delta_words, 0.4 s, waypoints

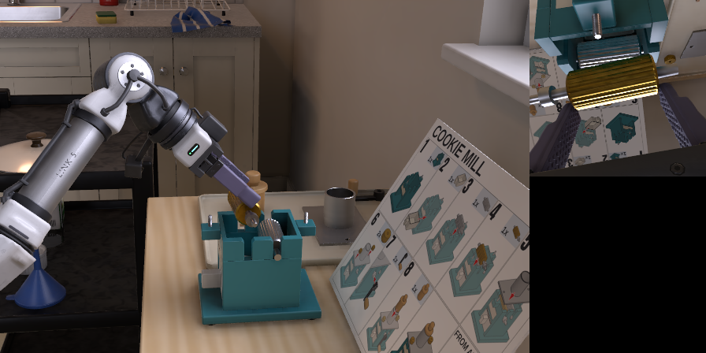R -22 374 946, 71 70 10, -20 6 98, 74. Base. Camera 554, 1 35 94, 100 -2 0

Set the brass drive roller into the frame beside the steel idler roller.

R down 10 near 7 tipaway 4 cw 4 tipright 2 close 10 B500500500
